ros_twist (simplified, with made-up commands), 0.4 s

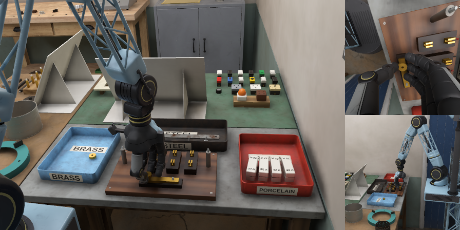R 462 -182 47, 0 0 -100, 99 -17 0, 19, tips 0 -22 175, 30 15 176, 0 21 178, -30 14 176. Camera -278 -450 686, 84 20 -50, 20 -98 -6

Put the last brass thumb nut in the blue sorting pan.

twist: {linear: {x: -0.001, y: 0.002, z: 0.001}, angular: {x: 0.00, y: 0.00, z: 2.08}}
gripper: {position: 0.005}
thumb: {thumb_x: 0.000, thumb_y: 0.000, thumb_z: 0.000}
index: {index_x: 0.000, index_y: 0.000, index_z: 0.000}
middle: {middle_x: 0.000, middle_y: 0.000, middle_z: 0.000}
ring: {ring_x: 0.000, ring_y: 0.000, ring_z: 0.000}
